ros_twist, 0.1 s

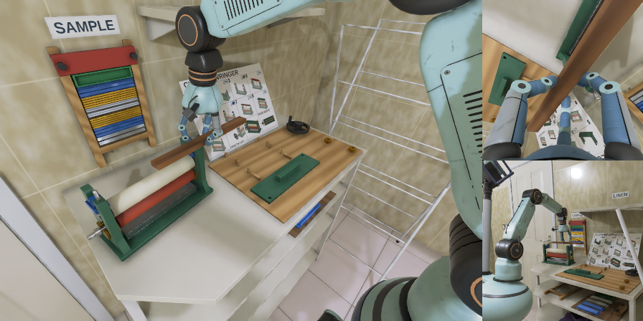R 534 91 214, 9 0 -100, 99 12 9, 43, tips 0 -17 146, 27 23 151, -27 23 151. Base. Camera 102 371 524, 57 -56 -60, -68 -73 3

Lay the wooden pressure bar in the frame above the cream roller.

twist: {linear: {x: 0.047, y: 0.218, z: 0.060}, angular: {x: -0.04, y: -0.04, z: 0.07}}
gripper: {position: 0.027}
thumb: {thumb_x: 0.000, thumb_y: 0.000, thumb_z: 0.000}
index: {index_x: 0.000, index_y: 0.000, index_z: 0.000}
middle: {middle_x: 0.000, middle_y: 0.000, middle_z: 0.000}
cmd_vel: {linear: {x: 0.000, y: 0.000}, angular: {z: 0.00}}
